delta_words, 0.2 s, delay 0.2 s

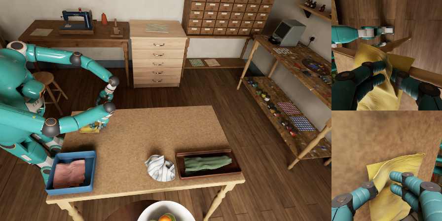R -384 970 836, -50 86 13, -87 -49 -11, 10, tips 0 -14 146, 12 13 146, -12 13 147. L -399 975 1028, -46 87 -15, 87 48 12, 2, tips 0 10 145, 12 -10 146, -12 -10 146. Base. Camera 1000, 5 69 72, 100 -7 0

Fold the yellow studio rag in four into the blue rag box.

R right 7 up 1 tipnear 1 ccw 1 tipright 3 open 5t500497500i500503500m500503500 L right 7 up 2 away 1 tipright 3 open 12t500507501i500494501m500494501
